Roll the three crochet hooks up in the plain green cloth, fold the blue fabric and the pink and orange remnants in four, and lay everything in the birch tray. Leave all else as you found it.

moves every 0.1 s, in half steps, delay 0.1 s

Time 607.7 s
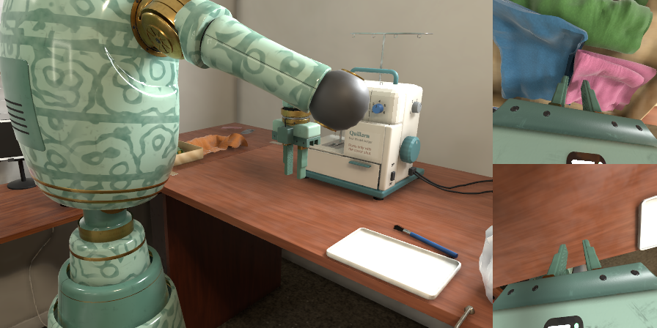C518 R531584480500600500565500424030e538527408 L412599591500600500572500430026e351505595

L498478501
L500476503
L503478503
L504480505500498500500
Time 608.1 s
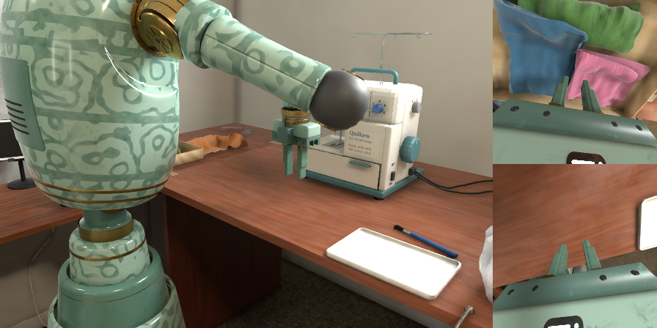C518 R531584480500600500565500424030e538527408 L412594592500600500572500430026e349504594

L508480506500494500500
L511480509500492500500
L512482508500494500500
L511482507500494500500
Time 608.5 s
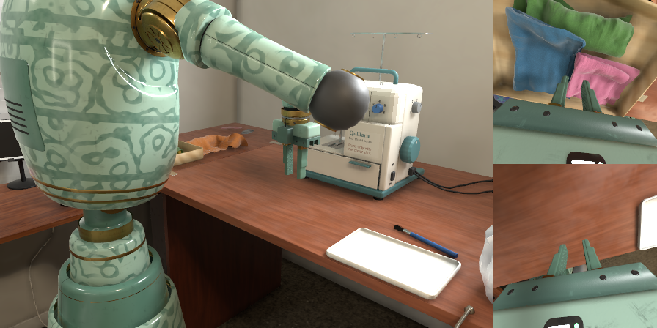C518 R531584480500600500565500424030e538527408 L414590593500600500575500433026e349503594

L512482508500494500500
L511482509500494500500
L511482509500494500500
L509482508500492500500
